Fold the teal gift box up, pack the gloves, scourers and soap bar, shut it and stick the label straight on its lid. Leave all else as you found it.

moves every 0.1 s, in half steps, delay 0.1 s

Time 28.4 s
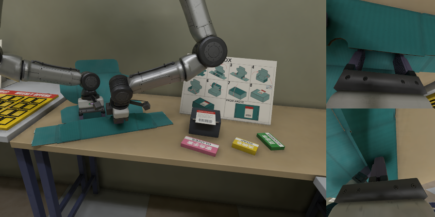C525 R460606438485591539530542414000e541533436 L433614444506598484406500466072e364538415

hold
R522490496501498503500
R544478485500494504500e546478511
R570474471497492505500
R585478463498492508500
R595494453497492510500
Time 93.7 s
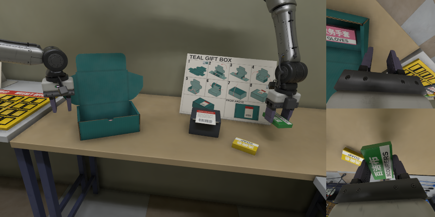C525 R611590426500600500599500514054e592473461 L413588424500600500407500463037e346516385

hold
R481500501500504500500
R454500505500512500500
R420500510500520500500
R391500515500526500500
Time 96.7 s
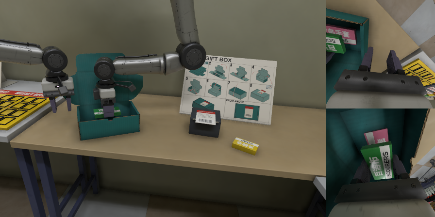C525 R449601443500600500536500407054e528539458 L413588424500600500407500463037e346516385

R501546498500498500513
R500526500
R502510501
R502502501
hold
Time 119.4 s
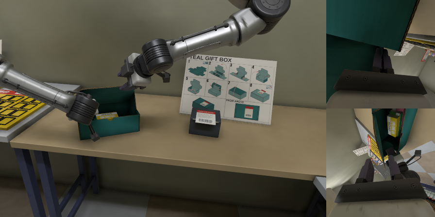C525 R469558420440560552523576439038e571498413 L428589429465541584410509458002e377524382

R500500500
R492508507502502501500
R477528522506502501500
R467542537508502502484
R462544546
R470536539
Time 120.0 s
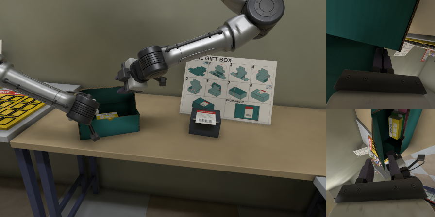C525 R466563424440558555522578442038e567503412 L428589429465541584410509458002e377524382

hold
R498504504
hold
R500500500500500500478
hold
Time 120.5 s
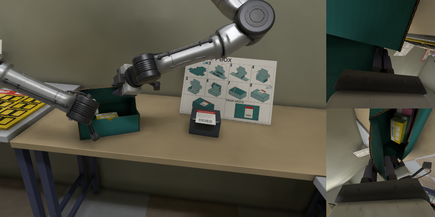C525 R462568429440557555521579442018e563507413 L428589429465541584410509458002e377524382

hold
hold
hold
hold
L500500500500500500524
hold
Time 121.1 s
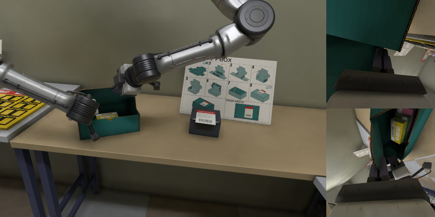C525 R462568430440557556522579442002e563507413 L428589429465541584410509458002e377524382

hold
hold
hold
hold
L504490484
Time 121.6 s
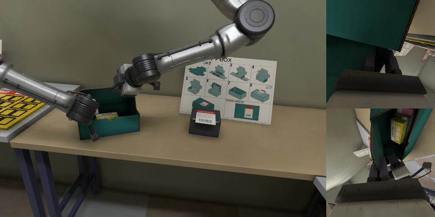C525 R462568430440557556522579442002e563507413 L428589429465541584410509458026e377524382

L514472453
L507464436492510498534
L478472448477530497500
L446486474463548496500
L432494491457558495500
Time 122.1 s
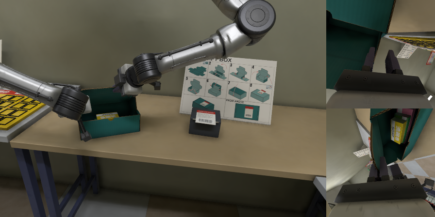C525 R462568429440557556522579442002e563507413 L427583418477551583405507470034e371519377

L435496507454560494540
L444496525454560494534
L457494543456558493500e376472577
L473490556460556495500e399488593
L484488564462552496500e419500602
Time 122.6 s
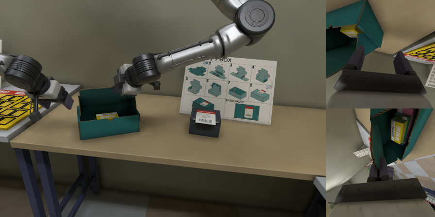C525 R462568429440557556522579442002e563507413 L412582424520581556403511520079e333508387

L500492564463548494500e443514608
L513496561464548495500e463526616
L529500561463548496500
L548506559462550496500
L565512557460552495500
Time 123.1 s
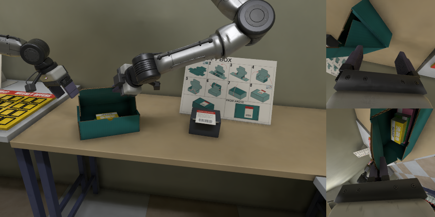C525 R462568429440557556522579442002e563507413 L415580441540591513421527554081e319513416

L575516555457556495500
L581520552453558495500
L581522547453560495500
L577524538453560495500
L567526524459552496500
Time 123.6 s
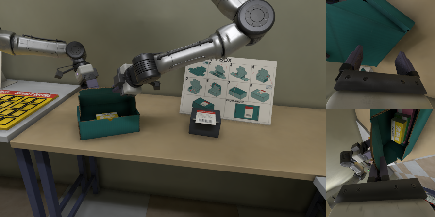C525 R462568429440558556522579442002e563507412 L434585454537582457457556570081e336528455

R500502500501500503500 L557530508468542497500
R502510496517500507500 L538532488480524499500
R502516492532500512500 L520528479
R500518491540500514500 L506518480
R500518491540500514500
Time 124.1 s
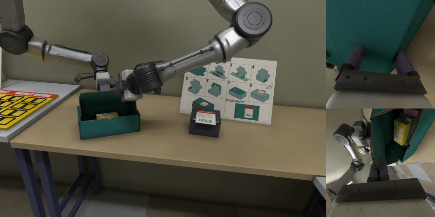C525 R462570428437545564517588455002e562509413 L445592454524571434475571566082e357534470

R500516496542498515500 L499502497500500500500
R499516497542498515500
R499514502542500515500
R499514502542500515500
R498514504543500516500
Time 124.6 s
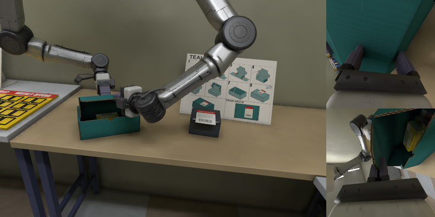C525 R463574427433511574504599489002e554518417 L445592454524571434475570567082e357534469

R498514504540500514515
R498508504525500509500
R498502504510500503500
hold
R499500502
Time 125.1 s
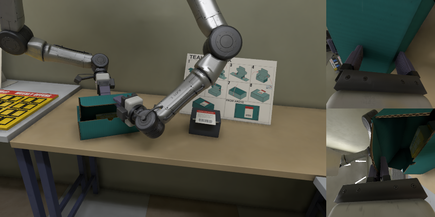C525 R463576427433488573495599512009e546525419 L445592454524571434475571566082e357534469

hold
R501500498498500499500
R504494488481500492500
R508484477464500488500
R511476463458500485500
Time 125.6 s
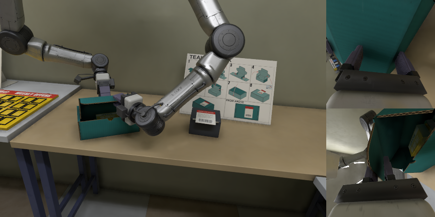C525 R463575426433497574499600503017e548523418 L445592454524571434475571566081e357534469

R510474455462500487500
R508472450469500490500 L500500500
R507472449474504489482
R493480467475520482500
R479490489473536474500
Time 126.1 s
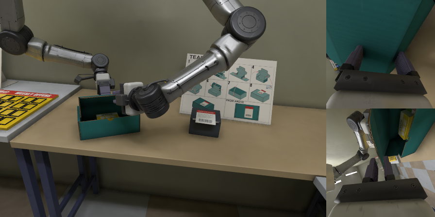C525 R465568414436528572511596473017e557512411 L445592453524571434475571566081e357534469

R470494502473546470500
R473496504476546469500
R484496501483528480500
R496498500493510492500
R502500501
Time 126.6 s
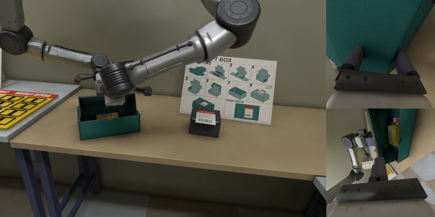C525 R459567414470553579518585450000e545506392 L445592453525571433475571566082e357534469

hold
hold
hold
R498504508 L504502497
R496508516
R494510520 L504502497
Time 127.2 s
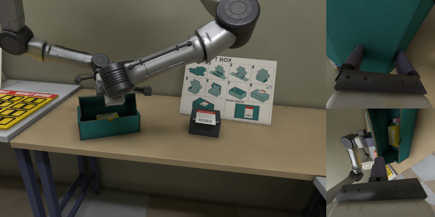C525 R459567415471553579518585450000e545506392 L445592453524570433475571566082e357534469

R496512516
R499522506
R505532496498500499500
R503542495496502498500
R503546499495502497500
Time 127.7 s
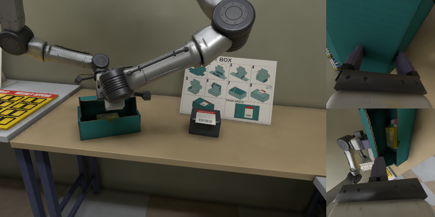C525 R459573416471554579519584449000e543508393 L445592453524571433475571566081e358534469

R498550508490500497500
R495554518485500494500 L500500500500502500500
R491554529479500493500
R487550538475500491500 L501500498
R487536541472500490500
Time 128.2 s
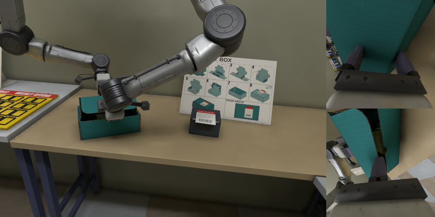C525 R458586419474565571522576439000e539512394 L445592453524571434476570567082e358534469

R486522540468502488500
R488510539467502489500
R487502538469500490500 L500502496500500500497
R491502525480500494500 L500504496508500502500
R495506509492500498500 L501506494517500507500
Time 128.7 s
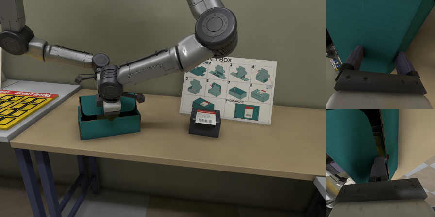C525 R454591429482585550529553420000e535514394 L445592454524572435476570568082e358534469

R501510498498500499500 L502508492520500509500
R501510498498500499500 L503510490523500508496
R503508495498500499500 L502512492527500510500
R502506492498500499500 L502512492528500510500
R502502492498500499500 L501510494521500507500
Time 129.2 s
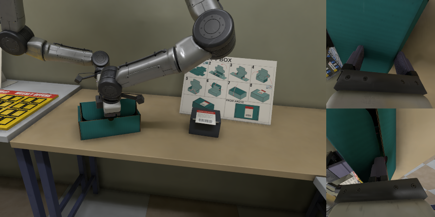C525 R455593428483586548530551419000e534515394 L446593453519584449471555579078e358534469

hold
hold
hold
R504492488
R513484475 L500508496505500503497
R536478467e537474495 L503510495517500507500
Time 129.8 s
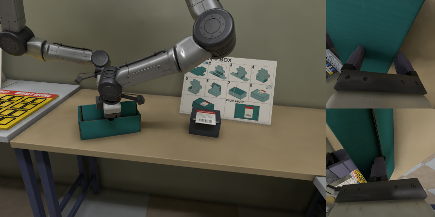C525 R455593426483587547530550419000e534514393 L446593453517587454470550582078e358535468

R560474464 L505512496530502511500
R582472469 L506514497536502512500
R587474476 L505514498538500513500
R560486489 L503512499538500513500
R522496496 L502512501536500512500
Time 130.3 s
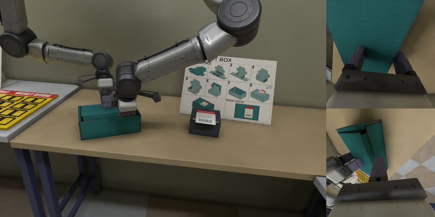C525 R471586418483587547530550419000e549504393 L446596452509597476468526591074e362537466

L498508499523500508500
L497504501510500503497
hold
hold
L497504501502500501497
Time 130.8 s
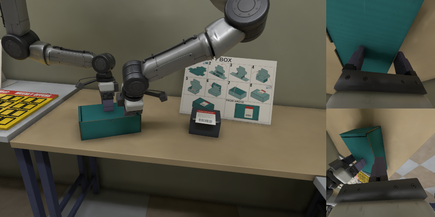C525 R474586418483587547530550419000e551502394 L447597452503600492467509594074e365538464

hold
hold
R525498500506506501530e521502520 L497484501
R556496498515514501500e537494529 L496466500501496503460
R589494495524520501500e548488534 L493468501501478503460
R604494492530524502500e547484531 L484482496501458503467e478502473
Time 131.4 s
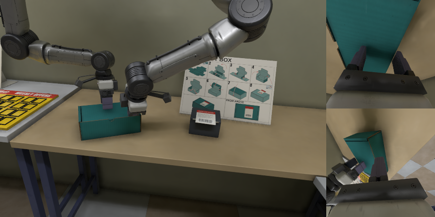C525 R480585418485584552526554420000e555502397 L446593452503600493466508594063e364538464

R613494492533526502500e540480523 L477492492501448503500e473504461
R613492492533526502500 L478492495502446501500
R615492493533526502500 L479494493503448504500
R616494491533526502500e518490514 L477492492503448504500
R615494493533528502500e513500518 L478492495501448503500
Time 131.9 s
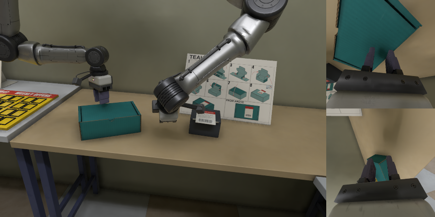C525 R509583416498565576508576435030e565497402 L441590450503600495429506570030e358538454

R614494495533528502500e508500511 L475492496501446503500
R615494493531528501500 L478494495501446503500
R608494492530526500500 L479494493503448504500
R568496495521516500500 L479492493503448504500
R523498499 L476492494501448503500e484494458
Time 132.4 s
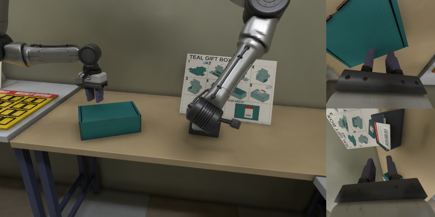C525 R539581414516540590493591460030e567496404 L435588449502600497404503528030e353538441

R501502498500504500500 L476492494501448503500e483492459
R498502499 L478494495503446504500e487492457
L479494493503446504500
R500500500 L479494493501452503500
L486494497502470501500
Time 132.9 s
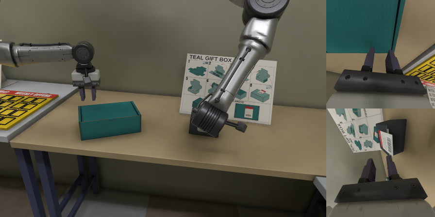C525 R542581414519537591492593464030e566496404 L429586447500600499402500479030e350536429

L496498500
hold
hold
hold
hold
R503516508505500498496
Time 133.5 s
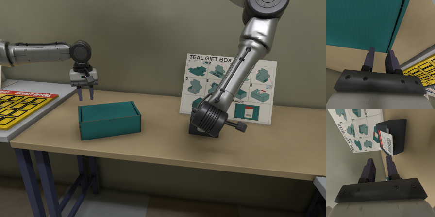C525 R542581414519537591492593463030e566496404 L428585447500600500406500466030e349535425

R503532515511500497500
R503550524515500497500
R506558528518500496500
R510552537515500497500
R510536541513500498500
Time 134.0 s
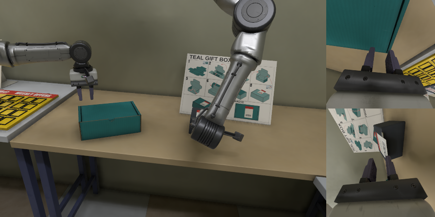C525 R543591419520527594495596474026e558506404 L428585447500600500406500467030e349535425

R511522544
R510514541503500499500
R507506526
hold
hold
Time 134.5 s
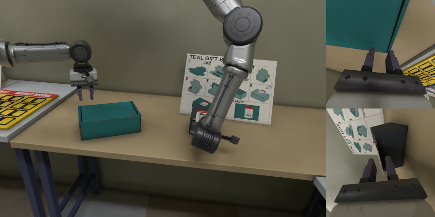C525 R545597429520521596496598480026e556511408 L428585447500600500406500467030e349535425

R500500500500500500474
hold
hold
hold
hold
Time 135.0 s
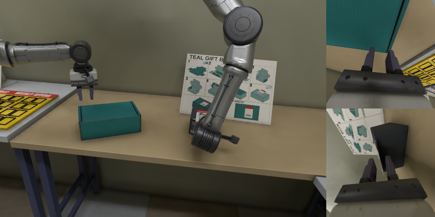C525 R545597429520521596496598480022e556511408 L428585447500600500406500467030e349535425

hold
hold
hold
R500502500
R498490499
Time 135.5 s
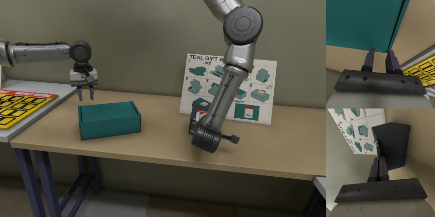C525 R545596429520519596496598481001e556511408 L428585447500600500406500467030e349535425

R498476499
R499460497
R499452497
R501446498
R502446501
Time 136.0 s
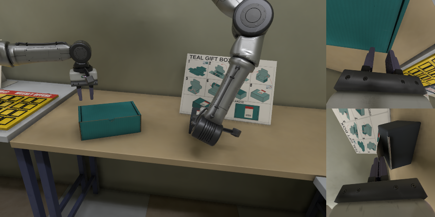C525 R545587429520521596496598480000e564503408 L428585447500600500406500467030e349535425

R500464500
R500486500
hold
hold
R474500502500494500500
